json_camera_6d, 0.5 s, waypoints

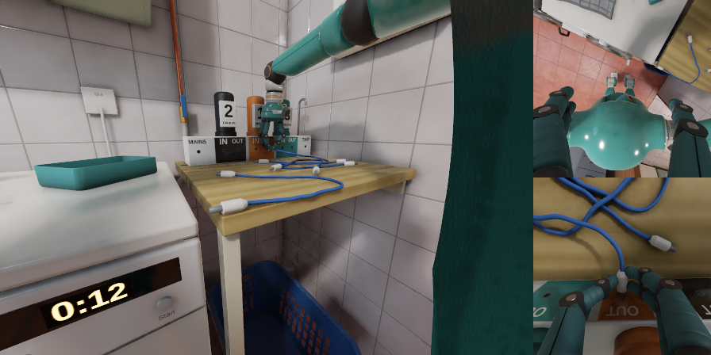R 19 -114 646, -4 95 31, -83 14 -54, 7, tips 0 -13 145, 12 11 146, -12 12 146. L -165 -312 -38, 0 97 24, 60 -19 78, 126, tips 0 75 145, 12 -74 147, -12 -74 147. Base. Camera 947, 0 -97 -24
{"right": {"position": [0.019, -0.114, 0.646], "rotation": [0.554, 0.276, -0.785, -0.832, 0.140, -0.538], "gripper": 0.007, "thumb": [0.000, -0.013, 0.145], "index": [0.012, 0.011, 0.146], "middle": [-0.012, 0.012, 0.146]}, "left": {"position": [-0.165, -0.312, -0.038], "rotation": [-0.799, -0.143, 0.584, 0.601, -0.190, 0.776], "gripper": 0.126, "thumb": [0.000, 0.075, 0.145], "index": [0.012, -0.074, 0.147], "middle": [-0.012, -0.074, 0.147]}, "base": [0.000, 0.000, 0.000]}

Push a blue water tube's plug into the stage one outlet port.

{"right": {"position": [0.016, -0.116, 0.652], "rotation": [0.553, 0.287, -0.782, -0.832, 0.137, -0.538], "gripper": 0.000, "thumb": [0.000, 0.018, 0.126], "index": [0.012, -0.012, 0.134], "middle": [-0.012, -0.013, 0.134]}, "left": {"position": [-0.165, -0.312, -0.037], "rotation": [-0.799, -0.142, 0.584, 0.601, -0.190, 0.776], "gripper": 0.126, "thumb": [0.000, 0.075, 0.145], "index": [0.012, -0.074, 0.147], "middle": [-0.012, -0.074, 0.147]}, "base": [0.000, 0.000, 0.000]}
